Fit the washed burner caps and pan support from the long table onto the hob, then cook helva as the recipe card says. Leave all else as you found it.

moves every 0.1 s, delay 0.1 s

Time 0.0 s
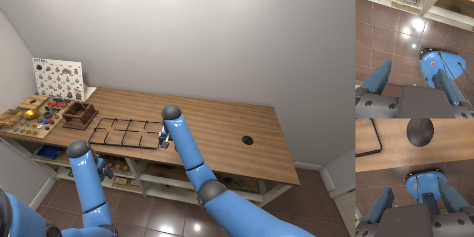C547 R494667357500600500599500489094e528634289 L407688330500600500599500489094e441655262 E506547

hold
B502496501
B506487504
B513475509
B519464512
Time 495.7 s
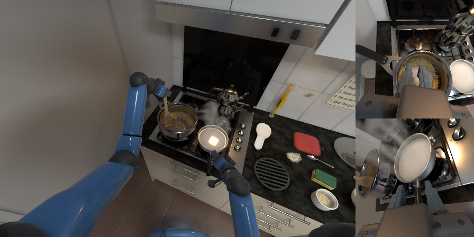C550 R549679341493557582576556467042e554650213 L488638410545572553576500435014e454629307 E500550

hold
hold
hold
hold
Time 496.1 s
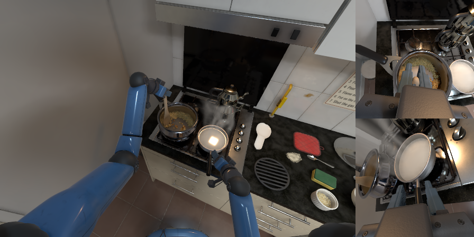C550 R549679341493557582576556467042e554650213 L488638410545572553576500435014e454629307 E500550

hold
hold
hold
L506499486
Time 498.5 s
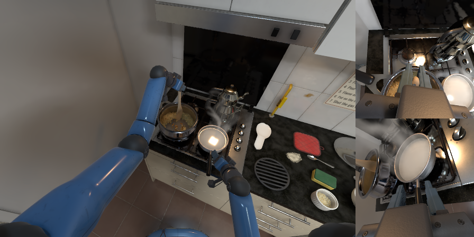C550 R549679341493557582576556467042e554650213 L504638422545572553576500435014e460617316 E500550

L471500492
L478500485
L484499479
L492499475
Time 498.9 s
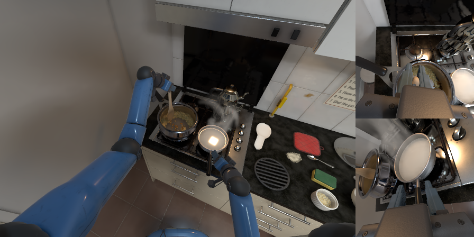C550 R550679341493557582576556467042e554650213 L492638418545572553576500435014e455624311 E500550

L500500472
L509500472500500500500
L515500474
L520500478
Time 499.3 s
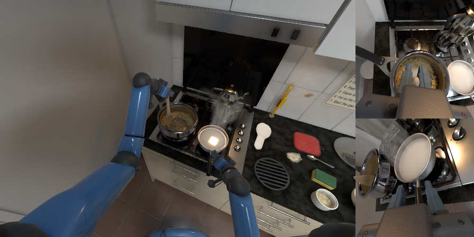C550 R550679341493557582576556467042e554650213 L493638407545572554577500436014e456632303 E500550

L523500483
L524500490
L523500495
L520500501
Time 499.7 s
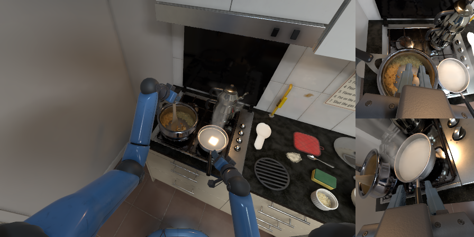C550 R549679341493557582576556467042e554650213 L503638400545572553577500436014e461634300 E500550

L515499505
L510499508
L507499510
L504500511
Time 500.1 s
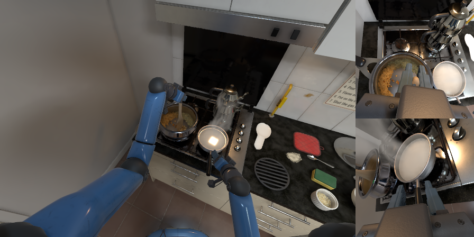C550 R549679341493557582576556467042e554650213 L509638403545572553577500436014e463631303 E500550

L502499511
L499499510
L498500510
L497499510
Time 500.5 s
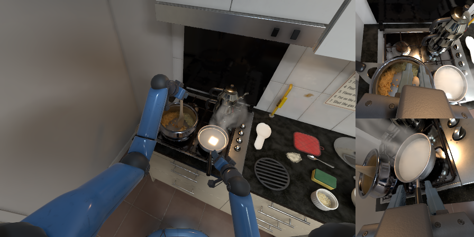C550 R549679341493557582576556467042e554650213 L510638407545572553576500436014e464628306 E500550

L495499511
L492499512
L490500512
L487500512
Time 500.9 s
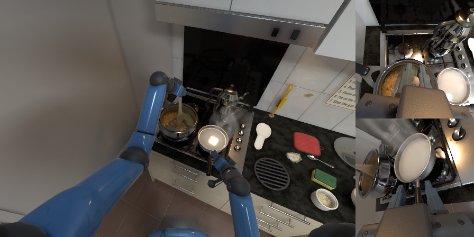C550 R549679341493557582576556467042e554650213 L507638413545572553577500436014e462624310 E500550

L483499511
L480499508
L479500503
L479499497
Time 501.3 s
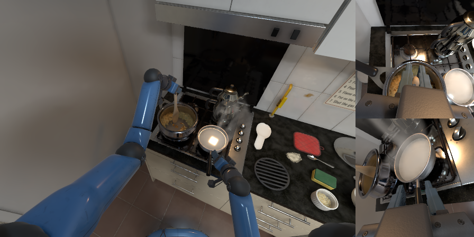C550 R549679341493557582576556467042e554650213 L500638417545572553577500436014e458623311 E500550

L480499491
L485500484
L491500479
L499500474
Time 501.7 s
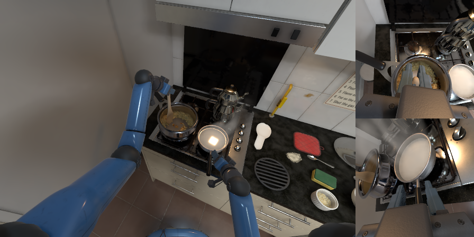C550 R550679341493557582576556467042e554650213 L492638412545572553577500436014e455628307 E500550

L506500471
L515500471
L522500473
L527500477
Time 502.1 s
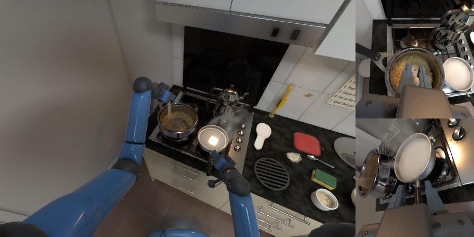C550 R550679341493557582576556467042e554650213 L496638400545572554577500436014e457635299 E500550

L532500482
L534499489
L534499496
L531500505
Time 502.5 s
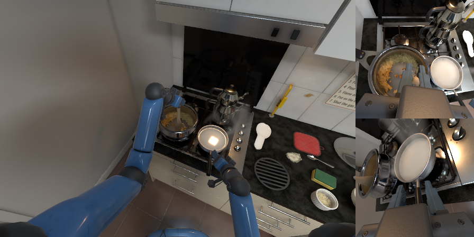C550 R549679341493557582576556467042e554650213 L510638393545572553577500436014e464636296 E500550

L527500512
L520500519
L513499525
L504499529
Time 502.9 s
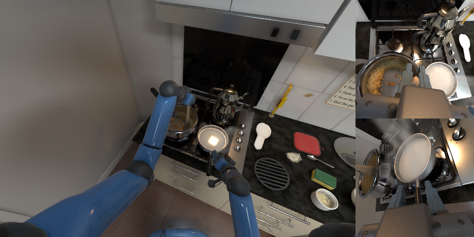C550 R549679341493557582576556467042e554650213 L520638400545572553577500436014e469630302 E500550

L495499532
L486499533
L479499532
L473499528
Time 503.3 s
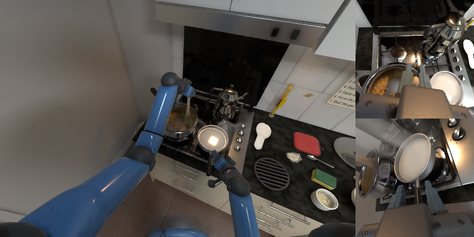C550 R549679341493557582576556467042e554650213 L518638413545572553576500435014e467621311 E500550

L468499524
L465499517
L464499510
L466500502
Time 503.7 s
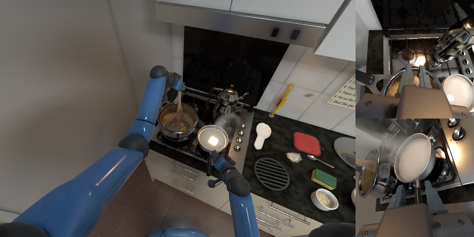C550 R549679341493557582576556467042e554650213 L504638423545572553576500436014e460617316 E500550

L469500494
L474499486
L479499479
L487500474
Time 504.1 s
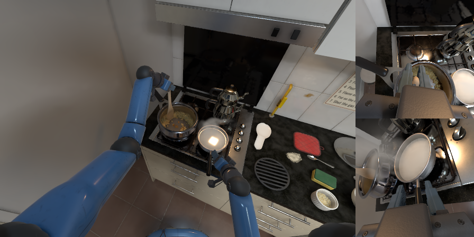C550 R549679341493557582576556467042e554650213 L491638419545572553577500436014e454623312 E500550

L495500472
L499500482
L500500494
hold
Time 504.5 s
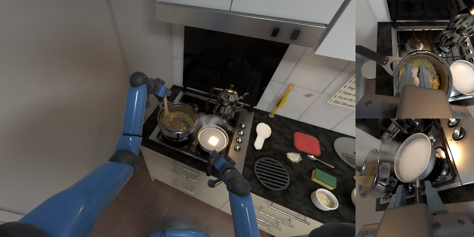C550 R549679341493557582576556467042e554650214 L488638410545572554577500436014e454629307 E500550

hold
hold
hold
hold
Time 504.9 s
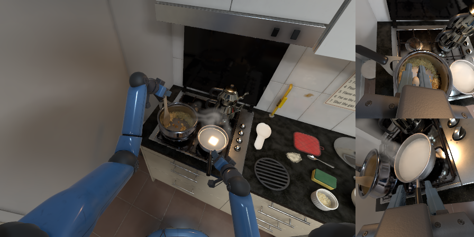C550 R549679341493557582576556467042e554650213 L488638410545572553577500436014e453629307 E500550

hold
hold
hold
hold
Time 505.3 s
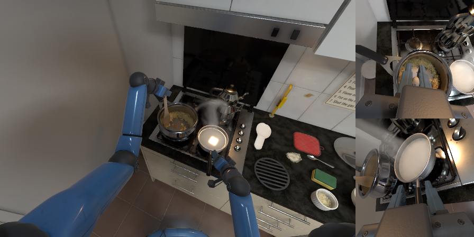C550 R549679341493557582576556467042e554650213 L488638410545572553577500436014e453629307 E500550

hold
L506499485
L513499471
L521500466
